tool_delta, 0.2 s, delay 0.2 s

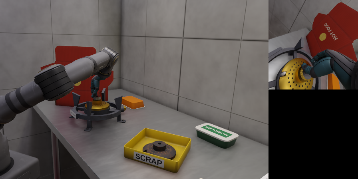R -166 273 975, -1 100 0, -52 0 86, 26, tips 36 28 99, 18 66 105, 4 67 105. Base. Camera 386, 1 24 97, 100 -3 0

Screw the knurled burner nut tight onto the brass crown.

R504486503500500492516t457483501i500500500m500500500 B500500500
